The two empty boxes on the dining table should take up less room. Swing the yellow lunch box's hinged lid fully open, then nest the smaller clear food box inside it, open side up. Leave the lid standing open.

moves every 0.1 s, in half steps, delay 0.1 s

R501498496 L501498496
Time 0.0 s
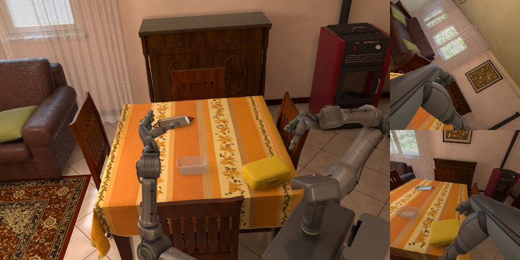C533 R597714548451587508512497599114t518487647i525624648m505625649r485625645l467623622e693700548 L462674533559485579581503441114t518513647i525376648m505376649r485375645l467377622e452763444

R501496496 L501496496
R501490496e497494504 L501490496e502494502
R501482496e497486504 L501482496e502486500
R501474496e495476507 L501474496e502478500
R501466496e495468507 L501466496e502470500
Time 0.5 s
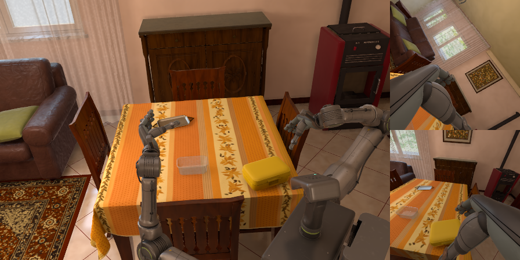C533 R597713548451587508512498599114t518487647i525624648m505625649r485625645l467623622e693698548 L462672533559485579581503441114t518513647i525376648m505376649r485375645l467377622e452761444

R501456496e495458507 L501458496e502460500
R499448496e498448502 L501448496e502452500
R499438496e504438490 L501438496e500442502
R501432496e513428474 L501432496e500436502
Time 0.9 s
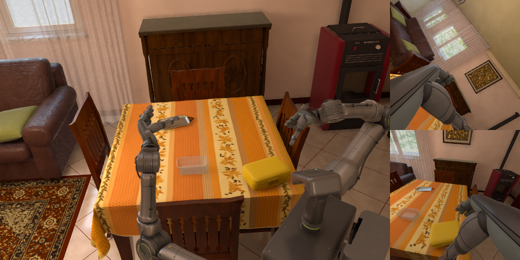C533 R597706548451587508512498599114t518487647i525624648m505625649r485625645l467623622e693690547 L462665533559485579581503441114t518513647i525376648m505376649r485375645l467377622e452754444

R501430496e516428468 L501430496e500434502
R501434496e510434479 L501434494e500438502
R501440496e501442496 L501440496e500444502
R501442496e498444502 L499444496e502446500
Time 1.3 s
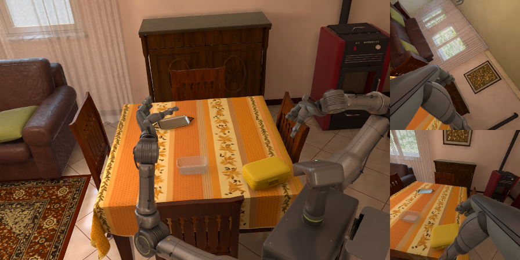C533 R597695548452587508512498599114t518487647i525624648m505625649r485625645l467623622e695679543 L462655533559485579580503441114t518513647i525376648m505376649r485375645l467377622e452743444

R498442498e497444504 L498444498e502446502
R501442496e498442502 L501442496e502444500
R501442496e495446507 L501442494e502446500
R501446494e494448511 L501444494e502448500
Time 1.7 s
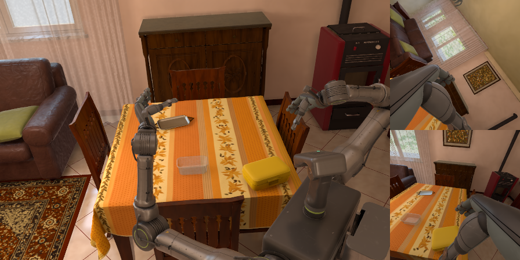C533 R597687548451587508512498599114t518487647i525624648m505625649r485625645l467623622e696670543 L462646533559485579581502441114t518513647i525376648m505376649r485375645l467377622e452734444

R501444496e495446507 L501442496e502446502
R501444496e497446506 L501444496e502448502
R501442496e497444504 L501444496e502448502
R501440496e498442500 L501440494e502446502
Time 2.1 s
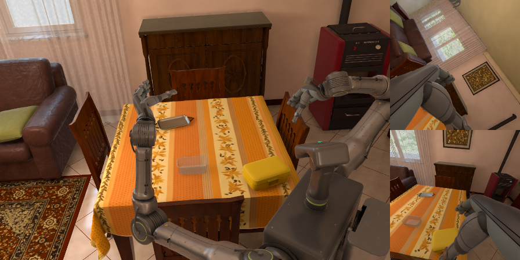C533 R597678548451587508512498599114t518487647i525624648m505625649r485625645l467623622e695662543 L462637533559485579581503441114t518513647i525376648m505376649r485375645l467377622e452726444

R501440496e498442502 L501440494e502444502
R501442496e497444506 L501442496e502446502
R501444496e494446509 L501444496e502448502
R501446496e494448511 L501446496e502448502
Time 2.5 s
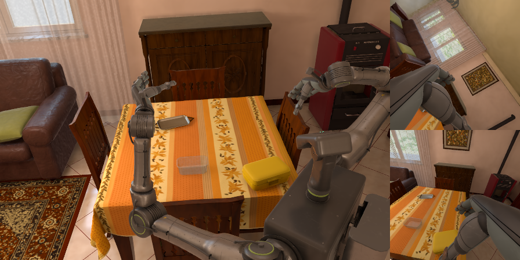C533 R597669548451587508512498599114t518487647i525624648m505625649r485625645l467623622e695653543 L462628533559485579581503441114t518513647i525376648m505376649r485375645l467377622e452717444

R499446496e495446507 L501446496e502448502
R501442496e498442502 L501442496e502446502
R501440496e498442502 L501442496e502446502
R501442496e495446507 L501442494e502446502
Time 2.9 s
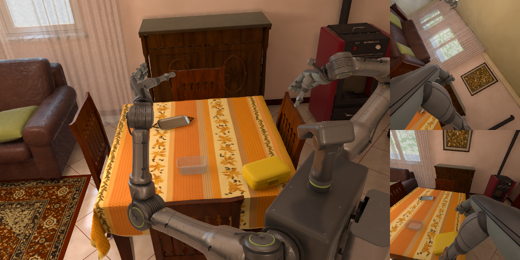C533 R597660548451587508512498599114t518487647i525624648m505625649r485625645l467623622e696644543 L462619533559485579581502441114t518513647i525376648m505376649r485375645l467377622e452708444

R501442496e497444504 L501442494e502444502
R501444496e497446506 L501444496e502446502
R501446496e495446507 L501444496e502448502
R501444494e495446507 L501444496e502448502
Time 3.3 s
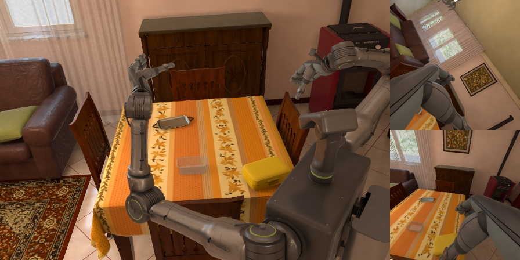C533 R597651548451587508512498599114t518487647i525624648m505625649r485625645l467623622e695635543 L462611533559485579581502441114t518513647i525376648m505376649r485375645l467377622e452699444

R501444496e494446509 L501442494e502446502
R501442496e497444506 L501444496e502446502
R501444496e494446509 L501444494e502448500
R501442496e497444506 L501442496e502446502
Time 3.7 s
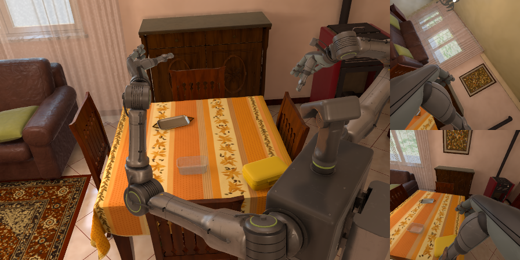C533 R597643548451587508512498599114t518487647i525624648m505625649r485625645l467623622e695626543 L462602533559485579581503441114t518513647i525376648m505376649r485375645l467377622e452690444

R501442496e497444506 L501442494e502446502
R501442496e498442502 L501442496e502444502
R501442494e498444502 L501442494e502446502
R501442494e497444504 L501442494e502446502
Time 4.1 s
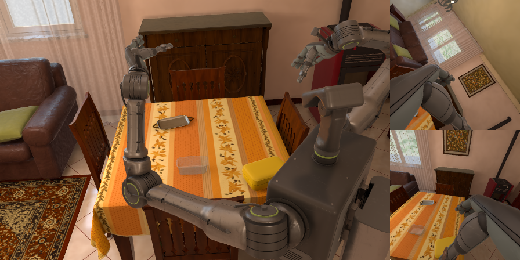C533 R597634548451587508512498599114t518487647i525624648m505625649r485625645l467623622e695617543 L462593533559485579581503441114t518513647i525376648m505376649r485375645l467377622e452682444

R501444494e494446509 L501444494e502446500
R501448496e488450520 L501448496e502450500
R501454496e479460539 L499454496e504458501
R501462496e477468541 L499462496e504466501
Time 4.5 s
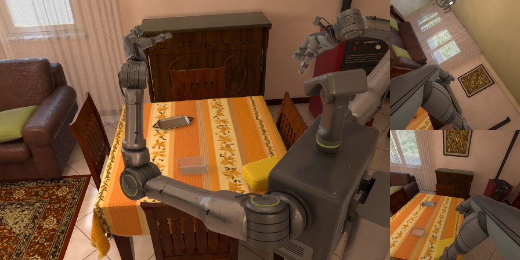C533 R597625548451587508512498599114t518487647i525624648m505625649r485625645l467623622e695609545 L462584533559485579581503441114t518513647i525376648m505376649r485375645l467377622e452673444

R499472496e483476530 L499472496
R501482496e491484515 L501482496
Re495492505
hold
